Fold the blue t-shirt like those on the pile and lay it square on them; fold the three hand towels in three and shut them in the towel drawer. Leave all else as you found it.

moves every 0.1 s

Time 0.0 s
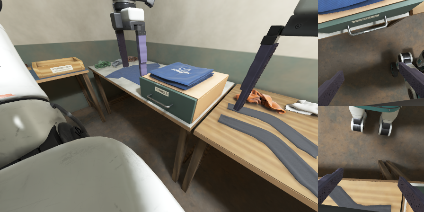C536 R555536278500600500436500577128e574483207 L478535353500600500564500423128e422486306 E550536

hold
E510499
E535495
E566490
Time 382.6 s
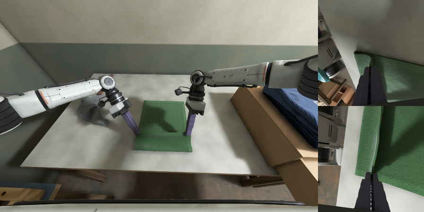C549 R538624308489584447503553585003e591533294 L476624310545575452503553585002e400554285 E500549

R500511511495500500500 L501511511494500500500
R501507507496500500500 L501507508497499501500
R500504503 L500503504499500501500
R500501501
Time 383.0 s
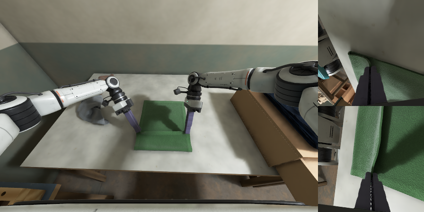C549 R538627311489581442502559581003e585539296 L476627313545572447502558581002e407557288 E500549

hold
L500500500
hold
R500500501
R500500503 L500500503
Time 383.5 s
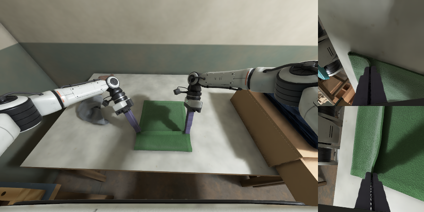C549 R538627311489581442502558581003e585539296 L476627313545572447503558581002e407557288 E500549

R500501505 L500500506
R501501508 L501501508
R501501511501500499500 L501501511501500500500
R501501512 L501501512
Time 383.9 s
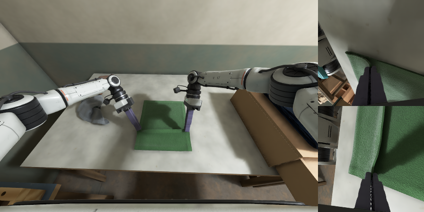C549 R538627315489581443503558581003e582540296 L476628317545572447503558581002e410558290 E500549

R501501512501500500500 L500501512501500500500
R501501512501500500500 L500501512502500500500
R500502511502500500500 L500501512
R500501509 L501501509
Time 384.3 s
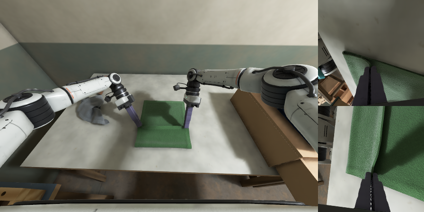C549 R538628320489582444503556583003e579542297 L476628322545573449503556583002e415558292 E500549

R501501507 L501501507
hold
R500500501
hold
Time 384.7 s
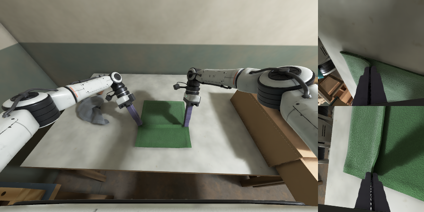C549 R539628322489583445503556583003e577543297 L477628324545573449503556583002e417558292 E500549

hold
R500500500500500500521 L500500500500500500522
hold
hold
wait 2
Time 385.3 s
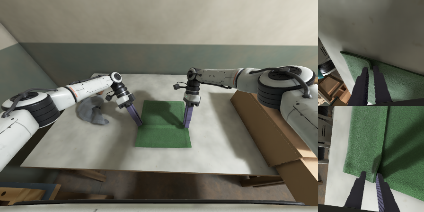C549 R539628322489583445503556583024e577543297 L477628324545573449503556583023e417558292 E500549

hold
L500500500
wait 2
R500496504501500500503 L500496504502500501500
R500491508503500500508 L500491508504501502508
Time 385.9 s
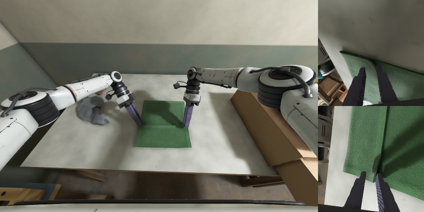C549 R539627323489583446503555584024e577543297 L477627325544575450503554584024e417557292 E500549

R500486513505500500500 L500487513505502504500
R500484516506500500514 L501484516506503505513
R501482518507500500500 L501482517507503505500
R501482517507500499500e500483500 L500482516507503505500
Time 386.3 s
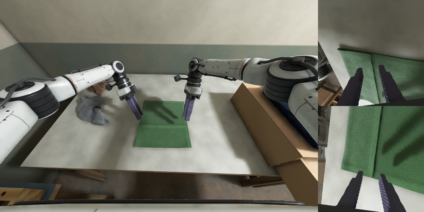C549 R539620330489588454503546588038e578537297 L477620332537582456503546589037e419551295 E500549

R501485514505500499500e499487499 L500485513505502504500
R500490510504500500500e500492500 L500490510504501503500
R500496505e499495501 L501496506
R500499501501500500503e501498500 L501499502500501500503
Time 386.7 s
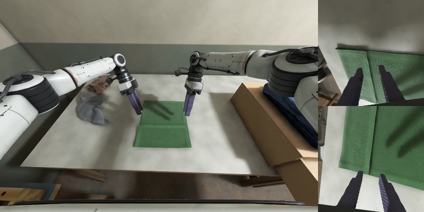C549 R539616334490590458503542591038e578533297 L477616336533585459503542591037e422547296 E500549

L500500500
L500500499500500500500
hold
hold
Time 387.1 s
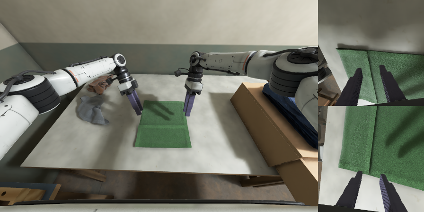C549 R539616333490591459503542591041e578533297 L477616335533585459503542591040e422547296 E500549

hold
R498500497502500500496 L502501497502501502496
R496501493504499499488 L504501493505502504489
R494502488507499498500 L507502488508502505500e484490497
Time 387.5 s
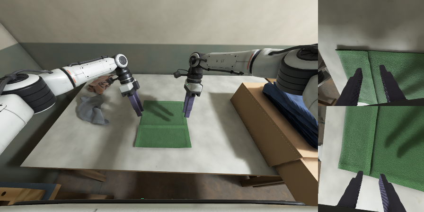C549 R538617331491592463503538593029e581531297 L478616333529588463503538593033e420546296 E500549

R491503486509500498484 L509503485510503506481
R491505485510500498500 L508505484511504507500
R492506486510500498492 L508507486511504507493
R494508487510500498500 L507508487510504507500
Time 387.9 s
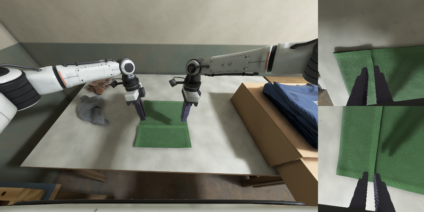C549 R534619325495597478504523597014e587523294 L482619327517596478505522597014e414542294 E500549

R495509488510500498495 L505509488510504507494
R496510489510499498500 L504510489511504507500
R496511490510499498492e506497497 L504511490510503507493
R497512491510500498500e503501499 L503512491510503507500
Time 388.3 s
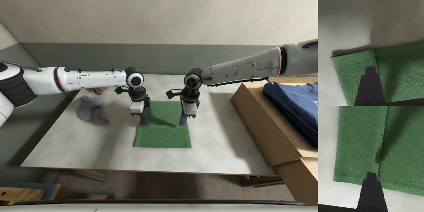C549 R532624320499600494503506600000e590519292 L484624322505600493509507599000e415539295 E500549

R498513492509500498500e502503500 L502513492510504507500
R499515493e503510501 L500515492
R498517493501500500500e500513503 L501518493e503505502
R499516496e495510504 L500517495500500502500
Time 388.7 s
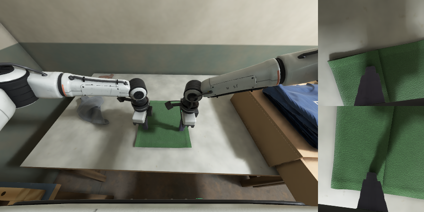C549 R532631317499600500503500600000e591523292 L484631319502600500512500599000e416540295 E500549

R499512497e496507503 L500513497
R500506499 L500508498
R500502499
hold
hold
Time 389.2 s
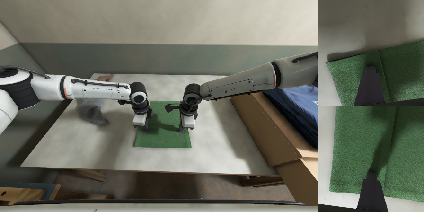C549 R532633317499600500503500600000e591525293 L484633319502600500512500599000e416541295 E500549

R500501501 L499502501
R500501503 L499502504
R500501507 L500502507
R500501509 L500502509
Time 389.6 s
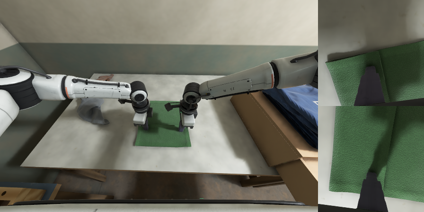C549 R532633319499600500503500600000e591525293 L484633321502600500512500599000e416541295 E500549

R500501510 L500502509
R500501510 L499502509
R500501508 L499502507
R500501506 L499502505
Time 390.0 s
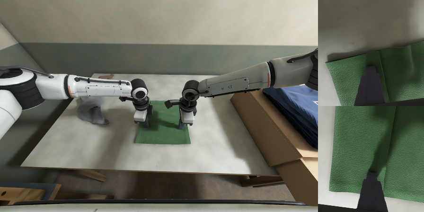C549 R532633322499600500503500600000e590526293 L484633324502600500512500599000e417542296 E500549

R500501504 L500502503
hold
hold
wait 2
R500494502500500499510 L499495501500500502510
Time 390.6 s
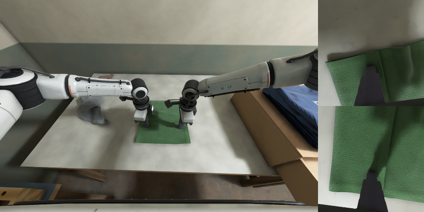C549 R532633322499600500503500600000e590526293 L484633324502600500512500599000e418542296 E500549

R500487502500500499515 L499487502500500502515
R500480504 L500480504
R500476505500500499523 L500476505500500502523
R500480507 L500480507
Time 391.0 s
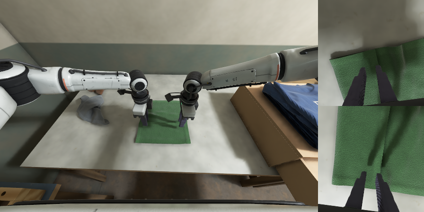C549 R532624324499600500503500600023e591523292 L484624326502600500512499599023e417538296 E500549

R500486509500500499506 L500487509500500502506
R502490513 L499491512
R503492517500500499507 L498493517500499502506e510494503
R504494520 L497494521
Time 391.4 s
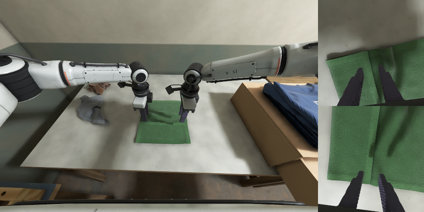C549 R533620330499600500503500600035e591521292 L484620332501600500512500599035e419536296 E500549

R505496524500500499506 L496495524500500501506
R506497527 L496497527
R506497529500500500503 L495498529500500500503
R506498525e491504504 L496499526
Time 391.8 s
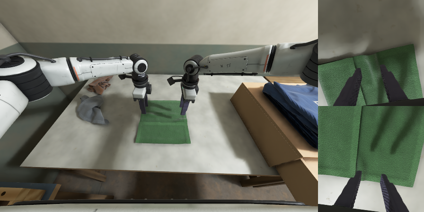C549 R535618342500600500504500600044e587524294 L482618344500600500512500599044e424537297 E500549

R505500519 L497499519
R502500510 L498500510
R501500503
hold
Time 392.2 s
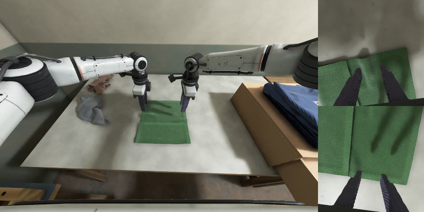C549 R536619346500600500504500600044e585525295 L481619348500600500512500599044e427538298 E500549

hold
R499500493 L501500493500500500500
R498501486499500500500 L501500486499500500500
R498502479498500500500 L500502479498500500500
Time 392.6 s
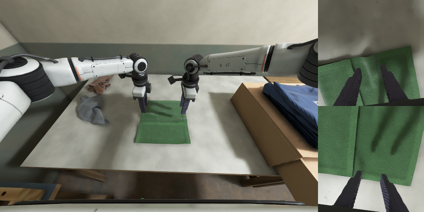C549 R536619342500600499504501600044e586525294 L481619344500600499512501599044e425537298 E500549

R498504475497500500500 L501504475497500500500e490498498
R498505475497500500500 L501506475497500500500e492499499
R498507478497500500497 L501507478497500500500e494501499
R498509481497500500497 L500508481497500500500
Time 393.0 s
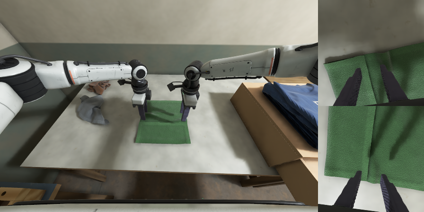C549 R535621332500600495503505600044e589523293 L482621333500600495512505599044e421537297 E500549

R499510485497500500500 L500509485497500500500
R499511490497500500500 L500511489497500500500
R499512494 L501513493497500500500
R500516496499500500500 L500516496
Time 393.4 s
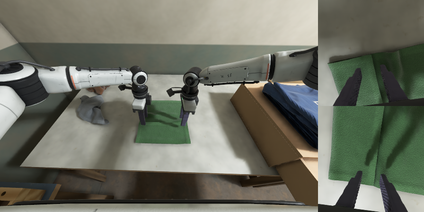C549 R534627327500600492504508600041e590526293 L482627329500600491512509599044e420540296 E500549

R500519496 L500519497
R500517498 L500517499
R500513500 L500513500
R500507500 L500507500
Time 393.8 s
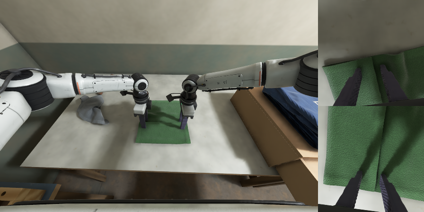C549 R534633327500600491504509600041e589530294 L482633329500600491512509599044e421544297 E500549

L500502500500500500497
R500502500
hold
hold
L500501500500500500496
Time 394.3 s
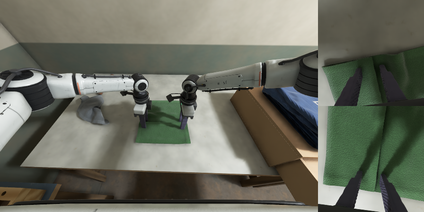C549 R535633327500600492504508600041e589530294 L482633329500600491512509599041e421544297 E500549

hold
L500501500500500500503
hold
hold
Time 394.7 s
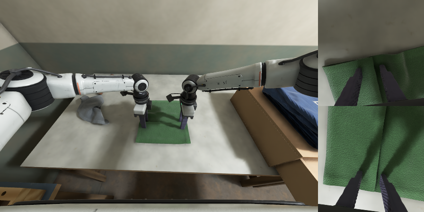C549 R535633327500600492504508600041e589530294 L482633329500600491512509599042e421544297 E500549

R500502498500500500494 L500501499500500500493
R500502497500500500490 L499501498500500500490
R500502496 L499501497500500500490
R500502496499500500490 L500501496
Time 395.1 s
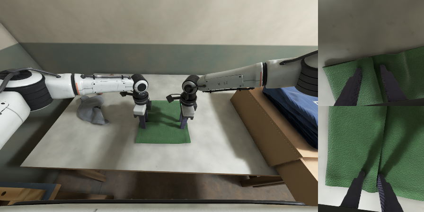C549 R534633326500600492504508600023e589530294 L482633328500600492512508599042e421544296 E500549

R500502496499499500490 L500501496
R500502496499499500495 L499501497
R500502495 L499501497499500500490
R501502496500500500493e499496500 L500501497499500500490
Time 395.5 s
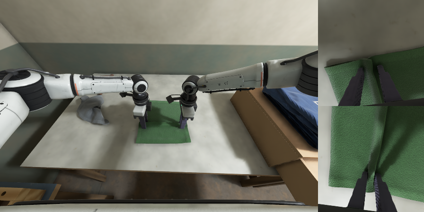C549 R534633325500600492503508600014e589530294 L482633326500600491512509599032e420544296 E500549

R501502496e499496500 L500501496500500500490
R501502495499500500493 L499501496
R501502495 L499501496
R500502495499500500494 L499501497500500500490
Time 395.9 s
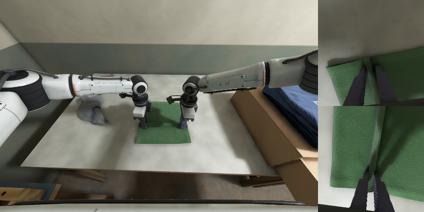C549 R534633323500600492503508600012e589528294 L482633325500600492512508599022e419544296 E500549

R500502495500500500494 L499501497499500500490
R501502495500500500494 L499501496499500501490
L500501497
R501502498 L500501500500500500494
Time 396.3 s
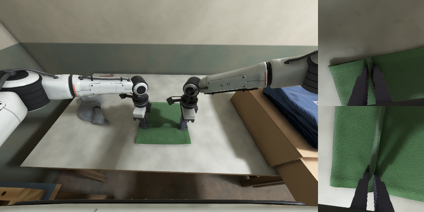C549 R534633322499600492503508600012e590528293 L482633324499600491512509599007e419544296 E500549

L500501500500500500494
hold
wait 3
R501499498 L500498500
R501497498 L500495500e499494500
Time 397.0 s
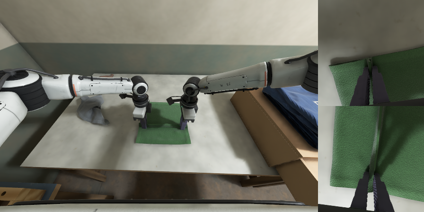C549 R534633322499600492503508600012e590528293 L482633324499600491512509599007e419543296 E500549

R501495499 L500494500e499494500
R500493500 L500494500e499495500
R500493500 L499494500
R500494500 L499494500
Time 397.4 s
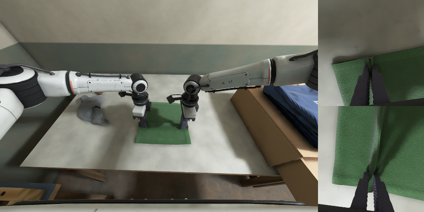C549 R534630322500600492503508600011e591526293 L482630324499600491512509599007e419541296 E500549

R500496500 L500496500
hold
hold
R500502500501500500500 L500502500501500500500
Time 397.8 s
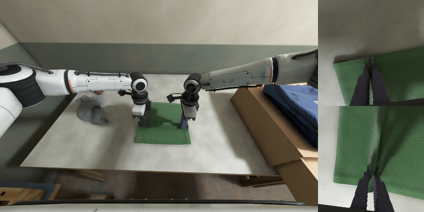C549 R534629322499600492503508600011e591526293 L482629324500600492512508599007e418540296 E500549

R500504500503500500500 L500504500503500500500
R500505500504500500500 L500504500504500500500
R500505500504500500500 L500504500504500500500
R500504500504500500500 L500505500504500499500
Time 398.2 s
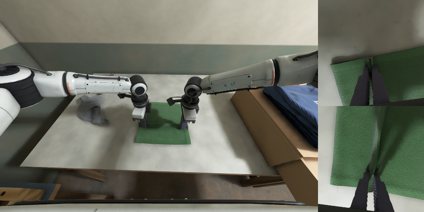C549 R534631322500600497503503600011e591525292 L482631324500600497512503599007e417540296 E500549

R500504500503500500500 L500505500503500499500
R500503500502500500500 L500502500502500500500
hold
L500500500
hold
R500500500500500500507 L500500500500500500505
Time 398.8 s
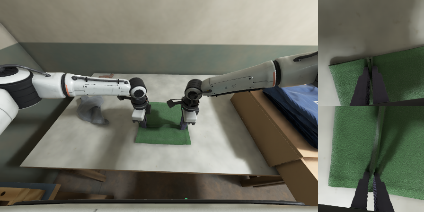C549 R534632322500600500503500600011e592525292 L482632324500600500512500599007e416541295 E500549

R500500502 L500500502
R501500504500500499510 L500500504500500500510
R500500504500500499506 L500500504
R500499504500500500505 L500499504500500500509
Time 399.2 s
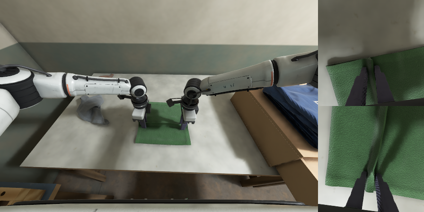C549 R534632323500600500503500600022e591525293 L482632325500600500512500599025e417541295 E500549

R500499505 L500499504
R500499504 L501499504
R500500502
L500500501
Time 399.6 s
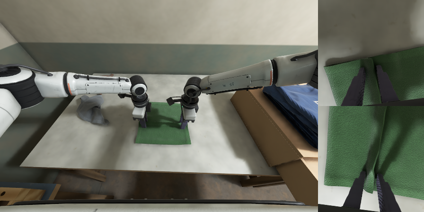C549 R534631325500600500503500600027e591526293 L482631326500600500512500599026e417541296 E500549

hold
hold
R500500500500500500494 L500500500500500500495
hold
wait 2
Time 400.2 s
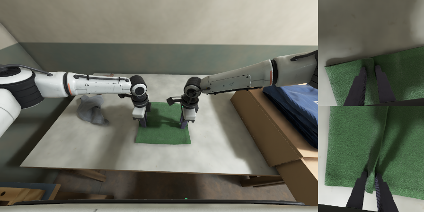C549 R534631325500600500503500600021e591526293 L482631326500600500512500599021e417541296 E500549

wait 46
R500500499500500500494 L500500500500500500493
hold
L500501499
L500501499500500500504
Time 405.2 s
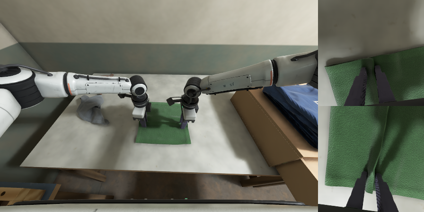C549 R534631324500600500503500600016e591526293 L482631326500600500512500599014e417541296 E500549

hold
hold
R500500500500500500495 L500500500500500500495
hold
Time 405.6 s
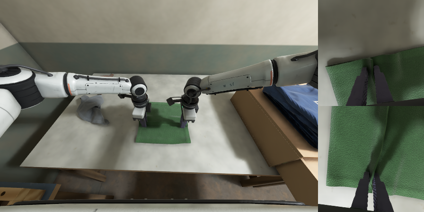C549 R534631324500600500503500600010e591526293 L482632326500600500512500599015e417541296 E500549

R500501499 L500500500500500500495
L500500500500500500504
hold
R500500500
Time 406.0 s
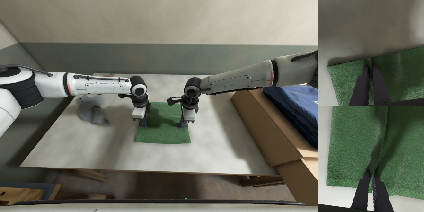C549 R534632324500600500503500600010e591526293 L482632326500600500512500599009e417541296 E500549

R500500500500500500497 L500500500500500500505
hold
L500500499
hold
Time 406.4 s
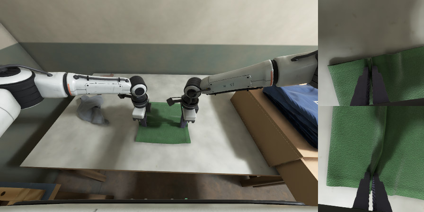C549 R534631324500600500503500600007e591526293 L482631326500600500512500599007e417541296 E500549

hold
L500500500500500500490
hold
R500501499
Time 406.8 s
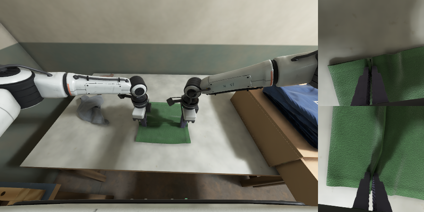C549 R534631324500600500503500600007e591525293 L482631326500600500512500599005e417541296 E500549

hold
hold
R500500500
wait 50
R500498500498500500500 L500498500499500500500
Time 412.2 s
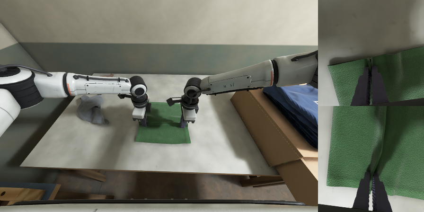C549 R534631324500600500503500600007e591525293 L482631326500600500512500599005e417541296 E500549

R500495500497500500500 L500495500497500500500
R500493500495500500500 L500493500495500500500
R500491502494500500500 L499492501494500501500
R500492502493500500500 L500492502493500501500
